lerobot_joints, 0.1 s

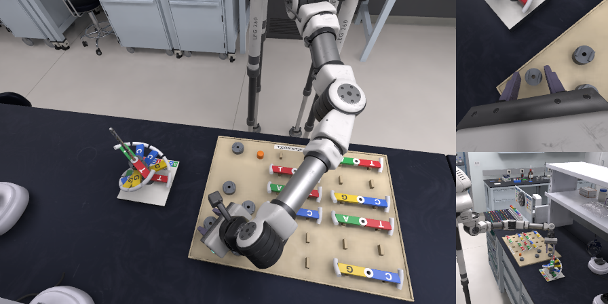R joints -19 78 82 50 63 88 90, 844 -192 50, -31 -57 -76, -88 48 0, 49. Torso joints 677. Base. Camera 1009 -79 668, -52 -14 -84, -17 98 -6
{"j1.pos": -19.2, "j2.pos": 78.4, "j3.pos": 82.2, "j4.pos": 49.7, "j5.pos": 63.4, "j6.pos": 88.2, "j7.pos": 90.2, "grip.pos": 44, "t1.pos": 676.8, "forward.pos": 0.0, "left.pos": 0.0, "turn_left.pos": 0.0}

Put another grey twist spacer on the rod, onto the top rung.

{"j1.pos": -18.7, "j2.pos": 77.3, "j3.pos": 82.6, "j4.pos": 48.4, "j5.pos": 64.0, "j6.pos": 87.5, "j7.pos": 91.4, "grip.pos": 44, "t1.pos": 676.8, "forward.pos": 0.0, "left.pos": 0.0, "turn_left.pos": 0.0}
